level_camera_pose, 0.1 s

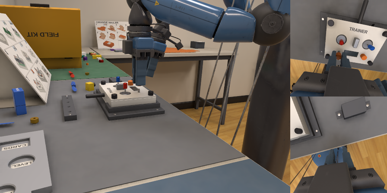R 19 180 886, -24 97 -7, -27 0 96, 25. L -14 155 649, 0 100 -1, -35 1 94, 17. Base. Camera 238, 1 30 95, 100 -3 0
R505545472476597493473500596025 L497539412500600499465501594017 B500500500

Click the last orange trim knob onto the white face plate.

L497540412500600500465500594000
